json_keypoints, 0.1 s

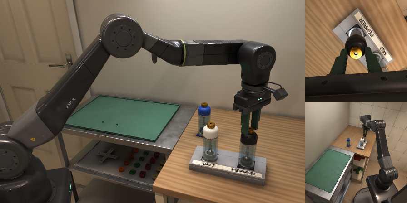R 758 -30 170, 0 0 -100, -93 -38 0, 34. Base. Camera 364 -651 603, 14 89 -43, 98 -19 -7
{"arm": {"points": [757.6, -30.0, 290.3, 782.9, -19.9, 170.3, 732.6, -40.5, 170.3]}, "base": [0.0, 0.0, 0.000]}

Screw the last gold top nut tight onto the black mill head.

{"arm": {"points": [757.8, -30.5, 290.3, 775.5, -9.9, 170.3, 740.2, -51.3, 170.3]}, "base": [-0.2, 0.0, 0.000]}
